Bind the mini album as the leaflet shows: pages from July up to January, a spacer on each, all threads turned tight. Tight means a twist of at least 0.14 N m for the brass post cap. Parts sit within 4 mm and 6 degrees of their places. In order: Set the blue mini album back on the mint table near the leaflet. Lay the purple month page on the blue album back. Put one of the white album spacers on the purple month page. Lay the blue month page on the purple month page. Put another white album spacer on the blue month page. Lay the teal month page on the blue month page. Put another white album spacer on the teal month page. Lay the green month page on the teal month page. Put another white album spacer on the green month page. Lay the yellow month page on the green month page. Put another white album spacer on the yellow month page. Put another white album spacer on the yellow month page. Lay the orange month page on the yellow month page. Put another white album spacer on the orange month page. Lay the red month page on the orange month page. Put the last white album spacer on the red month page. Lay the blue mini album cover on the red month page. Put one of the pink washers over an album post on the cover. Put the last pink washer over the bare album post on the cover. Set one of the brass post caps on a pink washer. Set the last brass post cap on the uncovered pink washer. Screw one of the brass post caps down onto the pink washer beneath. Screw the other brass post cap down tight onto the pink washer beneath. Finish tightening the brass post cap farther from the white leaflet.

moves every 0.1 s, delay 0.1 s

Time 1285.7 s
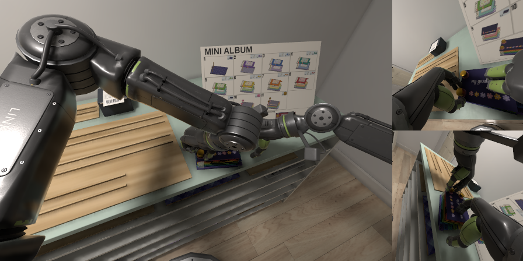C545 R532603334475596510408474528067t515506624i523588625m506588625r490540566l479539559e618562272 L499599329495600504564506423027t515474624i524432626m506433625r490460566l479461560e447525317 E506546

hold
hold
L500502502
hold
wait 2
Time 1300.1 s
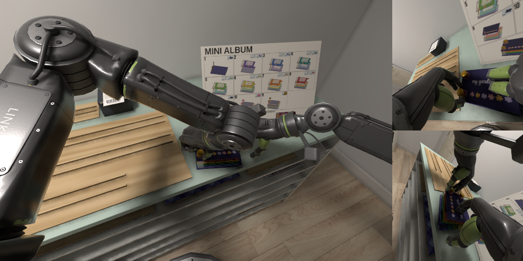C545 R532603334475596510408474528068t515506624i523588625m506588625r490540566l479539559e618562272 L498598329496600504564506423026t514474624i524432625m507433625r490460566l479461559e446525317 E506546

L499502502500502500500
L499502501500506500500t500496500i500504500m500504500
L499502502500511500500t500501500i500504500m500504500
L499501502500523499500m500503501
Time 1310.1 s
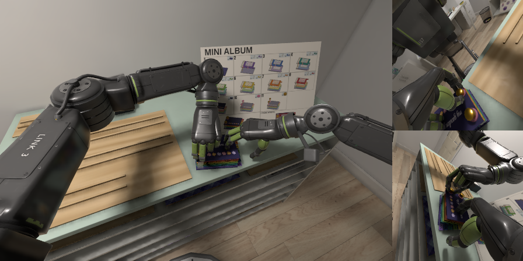C545 R531603334475596510408473528068t515506624i523588625m506588625r490540566l479539559e618562272 L499600329502600494509506599014t514468624i524438624m506439625r490457556l478458551e440551321 E506546

L498497500500497501500t501494499i500502500m500503499
Rm499495503 L498497500500493501500t500501500i500499500m500499500e494494499
L497497500500478501500t500503500i500497500m500497500
L497497500500460501500t500504500i500495500m500495500
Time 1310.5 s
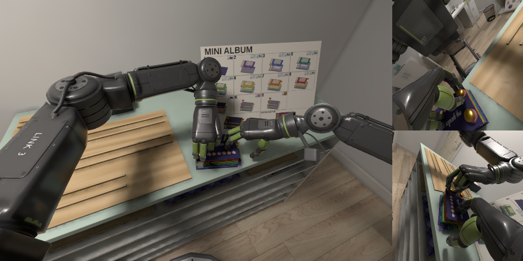C545 R531603334475596510408473528068t515506624i523588625m506588625r490540566l479539559e618562272 L499599329501600495501505600017t514470625i524438625m506438626r490457556l478458551e439549321 E506546

Rm499494503 L497499501500450501500e449500492
L498500501500448501500i500499500
L499500501500448500500m500498500r500501502l500500502e450493485
L499501501500448500500t501501500i500500501r500502506l500501504
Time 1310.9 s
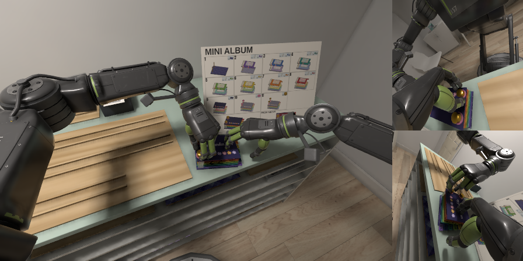C545 R532603334475596510408473528067t515506624i523588625m506587625r490540566l479539559e618562272 L499599329503600497434504575024t514473625i524434625m506434626r490457556l478458551e420549319 E506546

L499501501499450500500i500499501r500501505l501503505e462483482
L500501501499452500500r500501503l501502505
L500500500500458500500i500499500r500502503l500500503e481468485
Rm500496503 L500500500500467500500r500502503l500500503
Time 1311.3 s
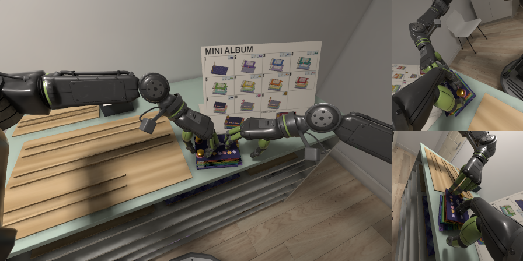C545 R532603334475596510408473528067t515506624i523588625m506588625r490540566l479539559e618562272 L499599329504600500401504511026t515474625i524433626m506433626r490459561l478461557e404541311 E506546

L500500501500473500500r500501503e500468492
L500501501500474500500r500500502e507465493
L500501500499475500500l501500501e511466494
L500501500499476500500r500499501
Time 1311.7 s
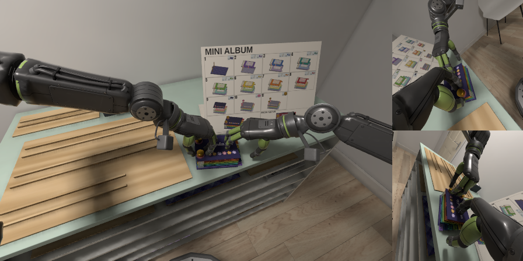C545 R532603334475596510408473528067t515506624i523588625m506588625r490540566l479539559e618562272 L498599329504600503405505470026t515474625i524433626m506433626r490461565l478461559e403527307 E506546

L500500501499475500500r500499501
L500500502500475500500
L499500502500470500500r500500501
L500501502500461500500
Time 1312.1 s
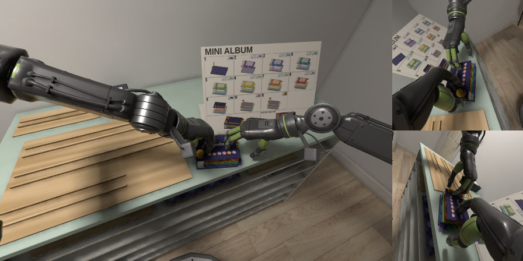C545 R532603334475596510408473528067t515506624i523588625m506588625r490540566l479539559e618562272 L498599329503600504422505437026t515474625i524433626m506433626r490460566l479461559e407523307 E506546

L500500502500454500500e536499515
L500500501499450500500
L500501501499449501500e556494513
L500501501499448501500
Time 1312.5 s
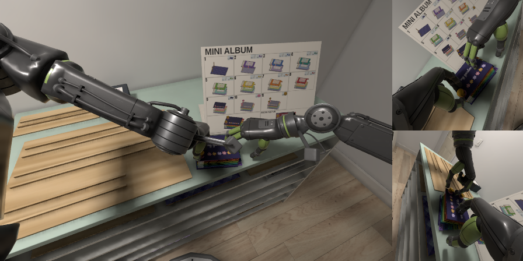C545 R532603334475596510408473528067t515506624i523588625m506588625r490540566l479539559e618562272 L499599329501600505480505402026t515474625i524433626m506433626r490460566l479461560e420523313 E506546

L500500501499448501500
L499501501499448501500e548506505
L499501500499457501500
L500501500499477501500
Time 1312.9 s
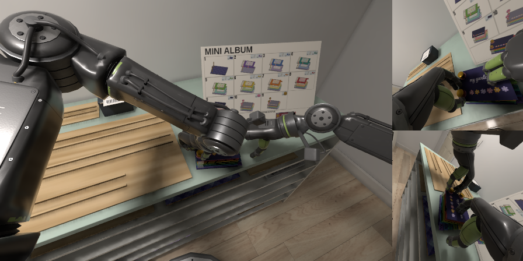C545 R532603334475596510408473528068t515506624i523588625m506588625r490540566l479539559e618562272 L498599329497600505553506416026t515474625i524433626m506433626r490460566l479461560e442524317 E506546

hold
hold
L499500501
Rm499495503
Lt500494500i500506500m500506500
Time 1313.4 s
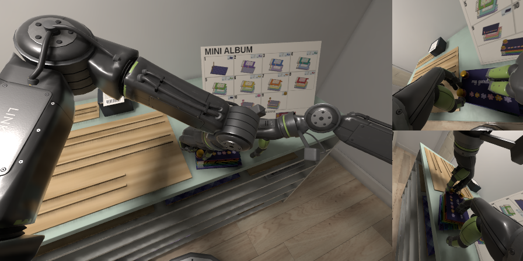C545 R532603334475596510408473528068t515506624i523588625m506588625r490540566l479539559e618562272 L498599329496600504563506423026t515474625i524433626m506433626r490460566l479461560e446525317 E506546

L499501501500501500500
Rm500494503 L499501502500504500500t500494500i500506500m500506500
L499501502500509500500t500497499i500502499m500501499
L498501502500517500500t501490497i499504498m500503498r500500498l500500499
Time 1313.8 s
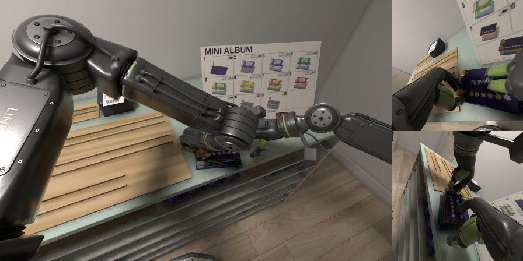C545 R531603334475596510408473528068t515506624i523588625m506588625r490540566l479539559e618562272 L498599329496600504560506420017t515470625i524438626m506438626r490460566l479461560e446525317 E506546

L498501502500533499500t502484494i498507497m499506497r500500497l500500497
L498501502500545499500t501480493i498508497m499507497e460493496
L498500502500550499500t501476491i498510497m499509496r500500497
Rm499494502 L498500502500550499500t501474490i498512496m500509496r500500497l501499498e448499490
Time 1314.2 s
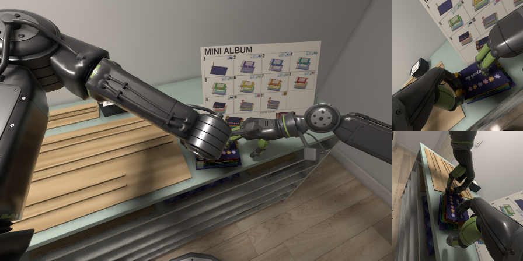C545 R531603334475596510408473528068t515506624i523588625m506588625r490540566l479539559e618562272 L498600329498600505511505401014t516468624i523439625m506440624r490460563l479461557e435523316 E506546

L498500503501551499500l501499498
L499499503501549499500r500500497l501499498e451505485
L499499502500546499500t500476491r500500497l500500498
Rm500494503 L499500502500543499500t500478491i499511496m500508496l500500498e474495485
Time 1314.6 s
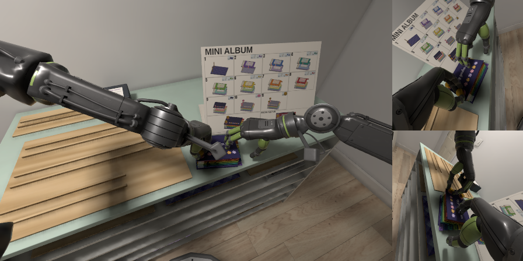C545 R532603334475596510408473528067t515506624i523588625m506588625r490540566l479539559e618562272 L499600329501600505441504419013t516467624i523438625m506440624r490460560l479460555e414524311 E506546

L500499502500535499500t499479492m500508497r500499498l500500498e489485488
L500499502500527499500t499481493i499510497m500507497l500499498
L500499501500523499500r499499498e502487495
L500499502500521499500t500482494i498509497r499499499e498501499
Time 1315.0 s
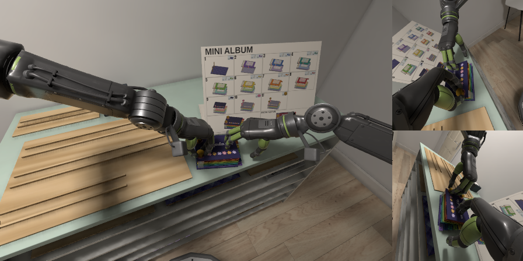C545 R532603334475596510408473528067t515506624i523588625m506588625r490540566l479539559e618562272 L498600329503600503410504456013t515467624i524439625m506439624r491459558l479459552e407520306 E506546

L501499502500522499500t500483494l500499499e488525505
L500498502500525499500t500483494i498508497m500507497r500498499e483544508
L499498502500528499500
Rm500495503 L499498502500530499500
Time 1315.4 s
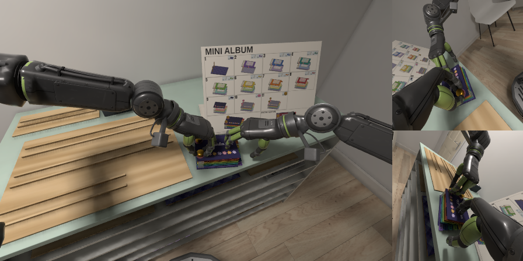C545 R532603334475596510408473528067t515506624i523588625m506587625r490540566l479539559e618562272 L499600329505600501401505490014t515468624i524439625m506439624r490458556l478458551e404528308 E506546

L499498502500535499500t500482494i499509497
L499498501501543499500i499510497m500508497e521525515
L500498501501548499500t500481493
L500498501500550499500t500482493m500509496
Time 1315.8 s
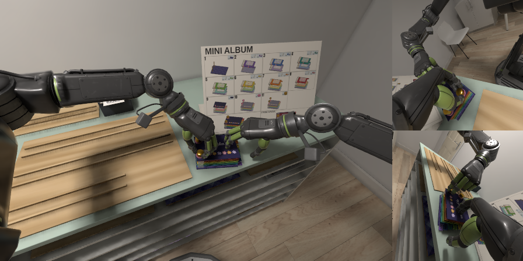C545 R532603334475596510408473528067t515506624i523588625m507588625r490540566l479539559e618562272 L498600329505600499411505545014t515467624i524438625m506438625r490457556l478458551e407543313 E506546

Rm499495503 L499498501500551499500e547510517
L499499500501551499500t500483494
L499499500501550500500e550500510
L499499500501550500500t500484495i498509497m500508497
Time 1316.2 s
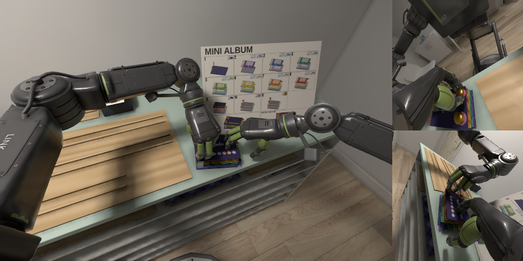C545 R532603334475596510408473528068t515506624i523588625m507588625r490540566l479539559e618562272 L499600329504600496467505594014t515467624i524439625m506439625r490457556l478458551e425549320 E506546

L499499500500537500500e537495503
Rm499494503 L498499500500517500500i498508497m500507497
hold
L498499500500501501500t500484494m499506497
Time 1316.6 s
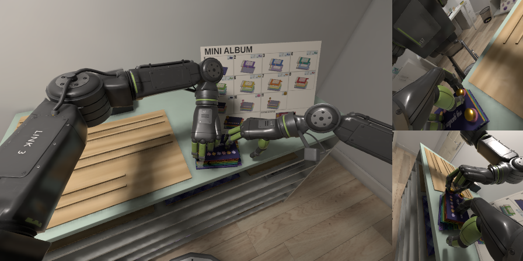C545 R531603334475596510408473528068t515506624i523588625m506588625r490540566l479539559e618562272 L498600329501600495509505599014t515468624i524439625m506439625r490457556l478458551e440548321 E506546

Li499507498
Lt500485495i499506498m500505498
L498498501500499500500t500493498i499503499m500502499
L498498501500498500500t500500501i499500500m501500500
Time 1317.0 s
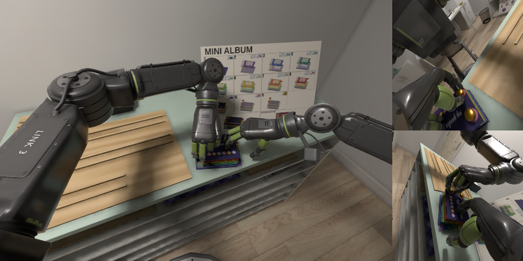C545 R531603334475596510408473528068t515506624i523588625m506588625r490540566l479539559e618562272 L499600329500600494510506599014t514468624i524439625m506439625r490457556l478458551e440547321 E506546

L498498500500496500500t500502500i500498500m500498500
L498498500500493500500t500504500i500496500m500496500
L499499501500481500500t500503500i500496500m500496500
L499500501500464501500t500503500i500497500
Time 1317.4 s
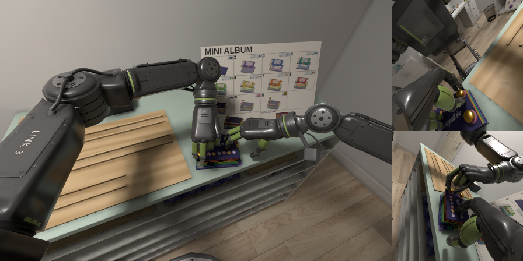C545 R531603334475596510408473528068t515506624i523588625m506588625r490540566l479539559e618562272 L498599329501600495500505600021t514472624i523436625m506436625r490457556l478458551e439547321 E506546

Rm499493503 L498500501500453501500i500498500m500498500r500501502l500501502e453500493
L498500501500449500500t501501500r500501504e449494489
L499500500499449500500i500499500m500499500l501502506
L499500500499449500500i500499500r500501507l500501503
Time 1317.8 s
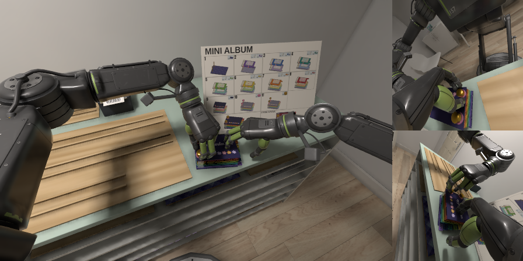C545 R532602334475596510408473528067t515506624i523588625m506588625r490540566l479539559e618562272 L498599329503600497436504577026t514474624i523434625m506433625r490458559l478459553e421546319 E506546

Rm499494502 L500500501500451500500m500499500r500501505l501502504e461483482
L500500501500454500500r500501505l501501503
L500500500500459500500l501501503
L500501500499468499500e494467489
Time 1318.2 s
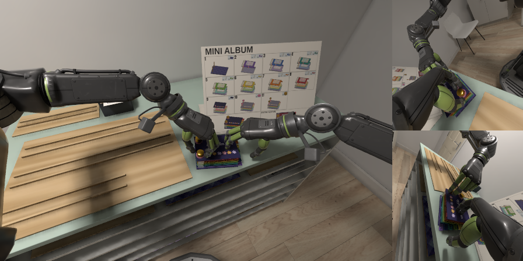C545 R532603334475596510408473528067t515506624i523588625m506588625r490540566l479539559e618562272 L498599330504600501401504515027t515474624i523433625m506432625r490460565l479461558e405540311 E506546

Rm500494503 L501500501499474499500l500500501
L501500501500476500500l500500501
L501501500500477501500
L500501500499478501500e510475495
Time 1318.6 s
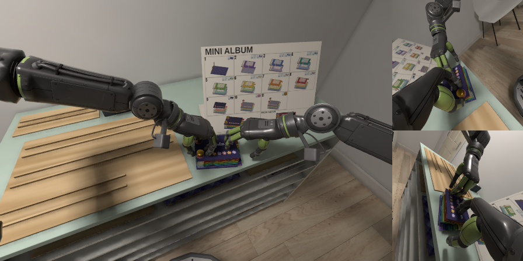C545 R532603334475596510408473528067t515506624i523588625m506588625r490540566l479539559e618562272 L499599329505600503403505476027t515474624i523433625m506432625r490460566l479461559e404525307 E506546

L499500501499478500500e501499500
L499500502500478500500e494516504
L499500503500477500500e495523507
L499500502500473500500e500526510
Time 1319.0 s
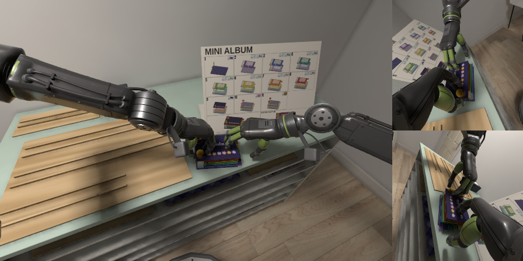C545 R532603334475596510408473528067t515506624i523588625m506588625r490540566l479539559e618562272 L498599329503600504416505446027t515474624i523433625m506432625r490460566l479461560e406522307 E506546

L500500502500463500500
L500501502499455500500
L501500502499451500500
L501500501500450501500
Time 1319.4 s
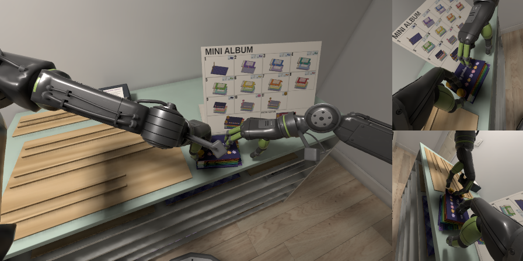C545 R532603334475596510408473528067t515506624i523588625m506588625r490540566l479539559e618562272 L498599329502600505460505409027t515474624i523433625m506432625r490460566l479461560e412529312 E506546

L500501501499450502500e557493512
L499501500499455501500e552491506
L499500500500475501500
L499501501500492501500
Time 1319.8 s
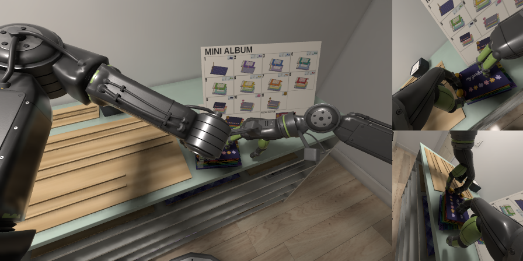C545 R531603334475596510408473528068t515506624i523588625m506589625r490540566l479539559e618562272 L498599329498600505525506403027t515474624i523433625m506432625r490460566l479461560e433528318 E506546

hold
hold
Rm500493502 L500501501499501500500t500494500i500504500m500505500
L500501501499503500500
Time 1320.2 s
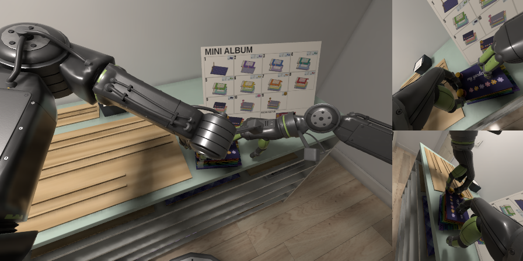C545 R532603334475596510408473528068t515506624i523588625m506588625r490540566l479539559e618562272 L498599329498600505528506404027t515474624i523433625m506432625r490460566l479461560e436527318 E506546

L499501501500507500500i500504500
L498501501500514500500t500500499i500504500m500504500
L498501501500528500500t500496499i500501500m500501500e472497495
L498501501500542499500t501485496i499505499m500505498r500500498l500500498
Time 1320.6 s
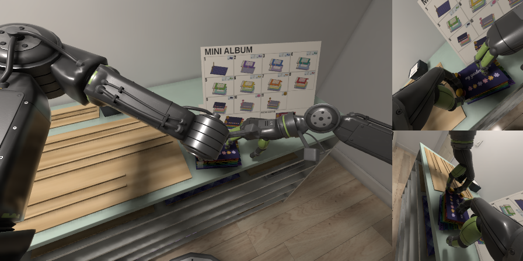C545 R531603334475596510408473528068t515506624i523588625m506589625r490540566l479539559e618562272 L498600329498600505511505401018t515471624i524438625m506438625r490460566l479461560e432527318 E506546

Rm499492503 L499500501500549499500t502474491i498510496m500509495r500500497e447503487
L499499502500550499500t503470488i498514495m499513494l501500497
L499499502500548499500t501476491i499512496m499511495r500500497l501499497e457502483
L499499501500546499500t501478492r500500497e471492483
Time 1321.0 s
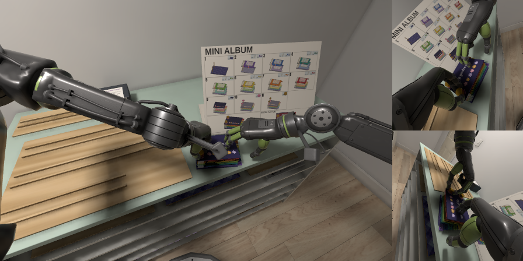C545 R532603334475596510408473528067t515506624i523588625m506588625r490540566l479539559e618562272 L498600329501600504443504418013t517467624i523438625m506439624r490460563l479461557e413528313 E506546

L500498501500539498500t499479492i498512496l501499498e485484486
Rm500493503 L501498501500531498500t499481493m501509496r500500497l500500498
L501498501500526499500t499482493i498511496l500500498
L501498501501524499500t500483495i498510497m501508497r500499497l500500498e493512501
